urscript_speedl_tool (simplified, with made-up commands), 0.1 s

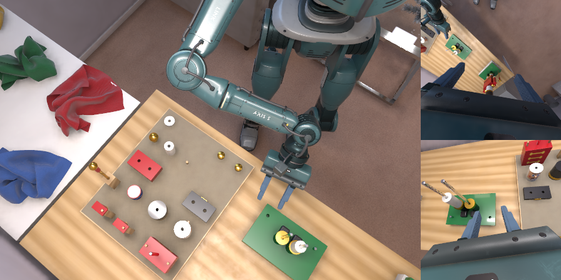R 152 864 149, -30 71 -64, -90 0 43, 45. L 486 452 122, 0 100 0, 99 0 -10, 110. Base. Camera 1767, 0 94 34, 100 0 0

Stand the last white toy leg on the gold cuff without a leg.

right: speedl(in_tool([-0.065, 0.223, -0.028, 0.20, 0.04, -0.15]), a=5)
right: rq_move(151)
left: speedl(in_tool([0.000, 0.000, 0.000, 0.00, 0.00, 0.00]), a=5)
left: rq_move(0)
set_base([0.000, 0.000, 0.00])
